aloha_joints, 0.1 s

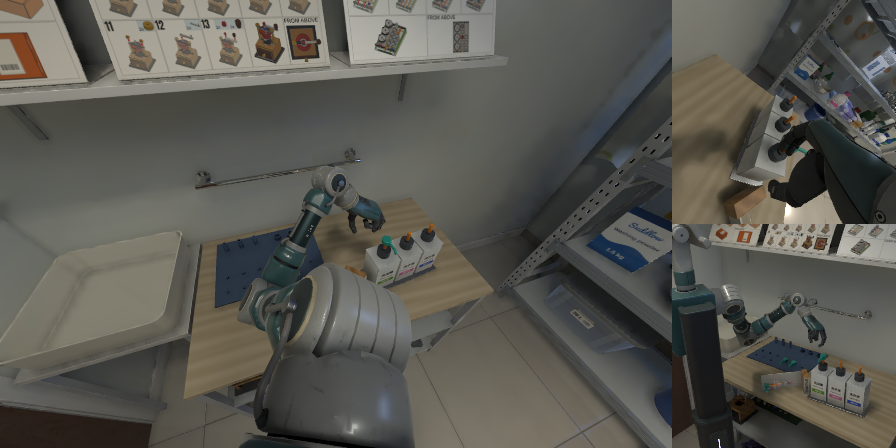R joints 35 18 90 117 -70 -97 32, 23 -576 270, -2 3 -100, -95 -31 1, 45, tips 15 17 124, 24 76 125, 6 76 125, -10 40 65, -21 38 57. Torso joints 812. Base. Head -84 45. Camera 60 -87 775, 7 -70 -71, -99 -10 0
[0.604, 0.321, 1.568, 2.037, -1.222, -1.685, 0.563, 0.46, 0.015, 0.017, 0.124, 0.024, 0.076, 0.125, 0.006, 0.076, 0.125, -0.010, 0.040, 0.065, -0.021, 0.038, 0.057, 0.812, 0.000, 0.000, 0.000, -1.467, 0.785]

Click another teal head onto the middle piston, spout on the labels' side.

[0.650, 0.226, 1.503, 1.922, -1.277, -1.662, 0.789, 0.47, 0.015, 0.017, 0.124, 0.024, 0.076, 0.125, 0.006, 0.076, 0.125, -0.010, 0.040, 0.066, -0.021, 0.038, 0.058, 0.812, 0.000, 0.000, 0.000, -1.467, 0.785]
